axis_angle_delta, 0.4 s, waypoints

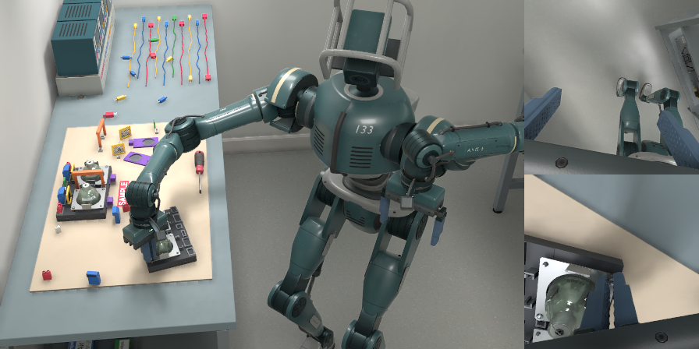R 576 -290 52, 0 0 -100, 100 -8 0, 7. L 365 316 323, 0 0 -100, 0 -100 0, 110. Base. Camera 1443 740 1339, -63 -48 -61, -60 80 -1

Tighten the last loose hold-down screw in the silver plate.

right position: 0.1 0.0 -0.1; rotation: 0.01 0.00 -1.00 52.6; gripper: 0.0
left position: 0.0 0.0 0.0
base: 0.0 0.0 0.0
